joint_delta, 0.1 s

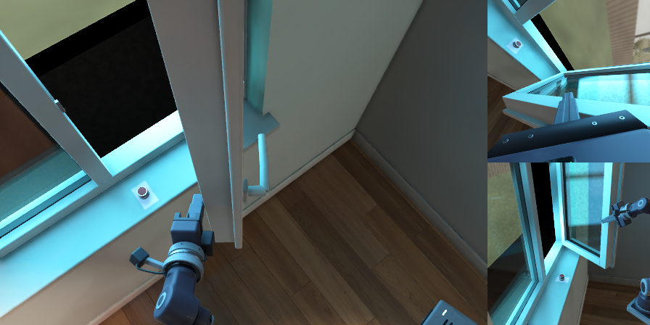R joints 42 -34 9 110 -145 -53 51, 416 6 375, 85 -8 -53, 53 2 85, 0. Camera 151 -76 1198, 39 -1 -92, -2 -100 0

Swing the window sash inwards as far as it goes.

R481528412504496498433500
